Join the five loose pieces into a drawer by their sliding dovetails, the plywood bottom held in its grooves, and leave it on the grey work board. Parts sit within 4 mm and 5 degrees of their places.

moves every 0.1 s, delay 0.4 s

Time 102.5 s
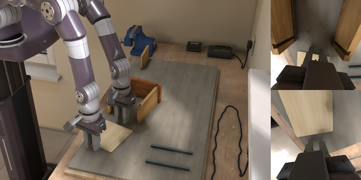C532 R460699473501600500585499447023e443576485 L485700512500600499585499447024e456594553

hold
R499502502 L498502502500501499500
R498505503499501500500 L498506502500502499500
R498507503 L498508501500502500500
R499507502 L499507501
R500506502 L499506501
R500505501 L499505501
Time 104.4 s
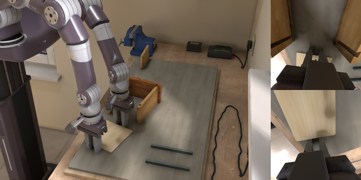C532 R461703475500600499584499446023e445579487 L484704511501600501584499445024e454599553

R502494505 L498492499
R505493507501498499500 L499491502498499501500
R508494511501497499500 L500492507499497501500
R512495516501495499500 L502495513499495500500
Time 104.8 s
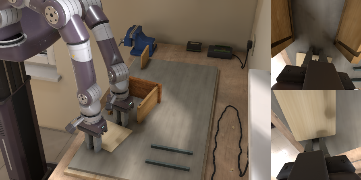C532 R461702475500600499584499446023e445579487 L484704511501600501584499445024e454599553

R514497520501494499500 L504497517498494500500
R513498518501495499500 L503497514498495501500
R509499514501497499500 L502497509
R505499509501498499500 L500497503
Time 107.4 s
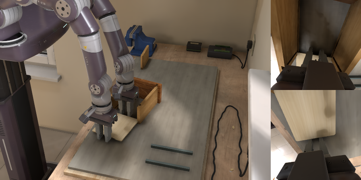C532 R469700487501600499589499454023e450577497 L489702525502600501588499453024e460590558

R509499520 L509499519500500500500
R508499519 L509499520
R507499519500500500530 L510497522
R507500519501500499500 L513487527
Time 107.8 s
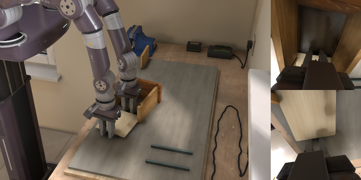C532 R473700493500600498589499455024e452578502 L493702532501600500588499453024e463588561

R507502518 L514477530
R504501512 L509474522
L503475511501501500500
L500465508501505500500
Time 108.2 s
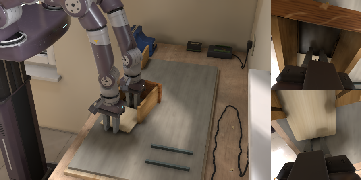C532 R477701501501600499589499455054e454578508 L498700540502600501588499453024e467584566

R499499500 L500455512501511500512
R502499506 L502457521501519501500
R506499513 L503468531501527501500
R510500521 L504482537500532501500
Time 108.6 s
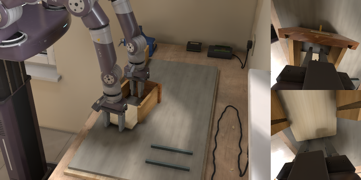C532 R478701504501600499589499455053e455579510 L500688547502600501587499450024e468573571

R512500526 L504493540500535501500
R513499528 L504499541501536501500
R512499526 L504502540501535501500
R510499521 L503502539501535501500
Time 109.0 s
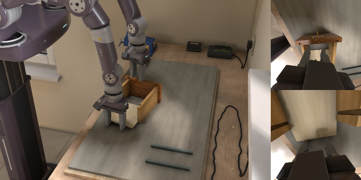C532 R480701508501600499589499455053e456579514 L502675558502600500564499424036e468559579

R506500516 L503502538500535501500
R504499511 L504502538500536500500
R503499508 L504503539500536500500
L504503539501535500500
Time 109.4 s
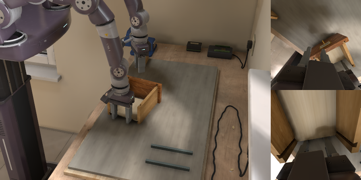C532 R486701519501600499589499455053e458581522 L504675574501600500519500402036e471557589

L503503539501535500500
L503503538501536500500
L504502538500536500500
L504502538500535500500
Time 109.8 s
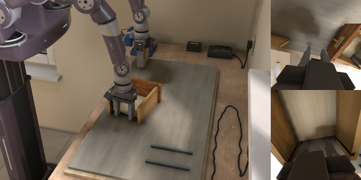C532 R487701522501600499589499455053e458581524 L506677591501600499468500405036e475557599

L504502539500535500500
L504503538501536500500
L504503538501536500500
L504502538500535500500
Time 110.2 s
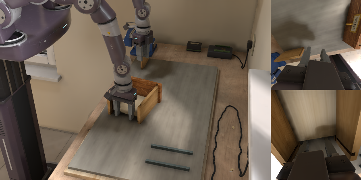C532 R487701522501600499589499455053e458581524 L508678607501600499426500433036e477557610

L504502538500535500500
L504502537500534499500
L504502534500532499500
L502501526500525500500
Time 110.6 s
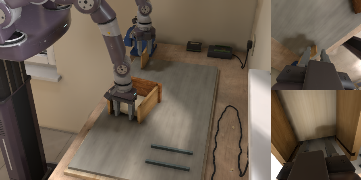C532 R487701522501600499589499455053e458581524 L510679623500600499402500478036e479559622

L501500516501516500500
L500499507501508499500
hold
hold
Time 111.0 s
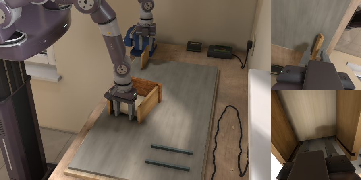C532 R487701522501600499589499455054e458581524 L512681637500600498402500522036e479562631

hold
hold
hold
L499499498
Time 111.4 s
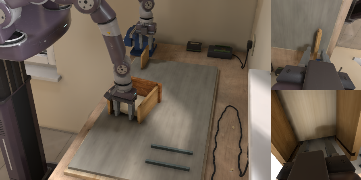C532 R487701522501600499589499455053e458581524 L512681639500600499404501529036e479562632

R499500499
hold
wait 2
R497497497 L497505500
R496495496 L495511500501499500500
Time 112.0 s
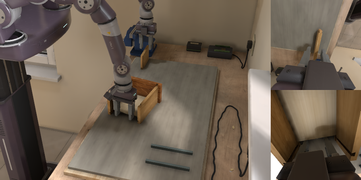C532 R487701522501600499589499455053e458581524 L512681639500600499404501529036e479562632

L495517500
R498498498 L497520499500500499478
R499499499 L498517499500500499500
L499511500
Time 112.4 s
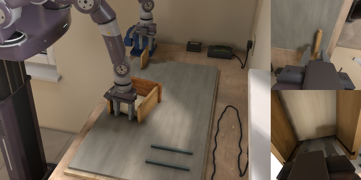C532 R487701521501600499589499455053e458580523 L512683639500600500404500528036e479564632

L499505500
L499501500500500500485
L499500499
hold
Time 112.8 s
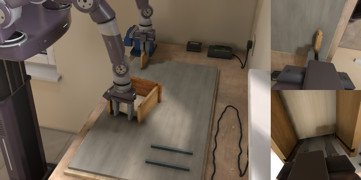C532 R487700521501600499589499455053e458580523 L511690639501600500404501528015e481570633

L498500499
hold
hold
R499492498 L498491499
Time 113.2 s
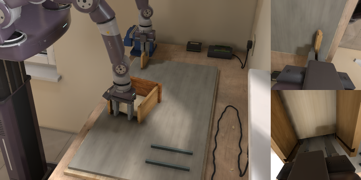C532 R486700521501600499589499455053e458580523 L511690639501600500404501528011e481570633

R498483495 L498479497500499500500
R496472485501500500500 L497461491500497500500
R491465475 L495450482500494500500
R476465472 L491451467500489500500
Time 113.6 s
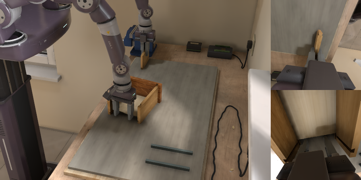C532 R487699521501600499589499455053e458579523 L511689639501600500404501528011e481569633

R459470475 L489462455500485500500
R448476482 L488477447500482501500
R445480488 L487488443500481501500
R446483492 L487494441500480500500
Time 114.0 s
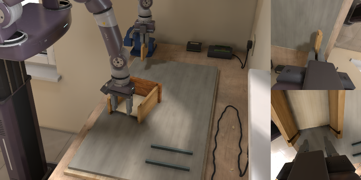C532 R482687513502600500589499455053e453566517 L510672631501600500402501519011e475553627

R449485494500500502500 L487497441499479500500
R460489496 L487498441499479500500
R473493498 L487498441499480500500
R486497499e492497499 L487497441499480500500e496501479
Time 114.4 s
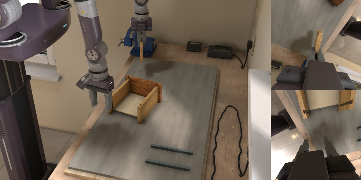C532 R461678507502600500589498455053e443554511 L505666608501600501400501493011e471547611

R495499500e496500501 L487497442499480500500e491503464
L487498441500479500500
L487498441500479500500
L488498441499480500500
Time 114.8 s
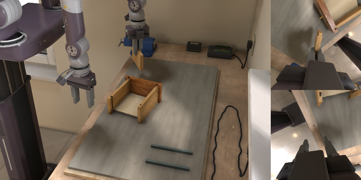C532 R449675506501600500589499455053e437550510 L500665584501600500407501464011e467547596

L487497441499480500500
L487497441499480499500
L487498442499479499500
L488501443498480500500
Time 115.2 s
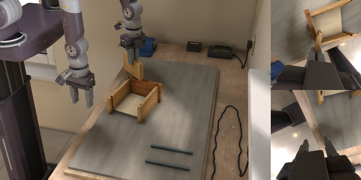C532 R449675506500600500589500455053e437550510 L495664560501600501421501438011e462549581

L489504447499481500500
L492508461499486500500
L495509477499492499500
L497507491
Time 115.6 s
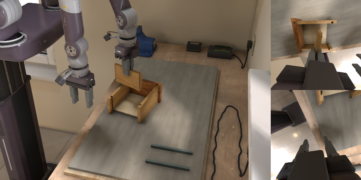C532 R449675506500600500589500455053e437550510 L490664535501600501442501418011e457555569

L498502498499499500500
L499499501
hold
hold
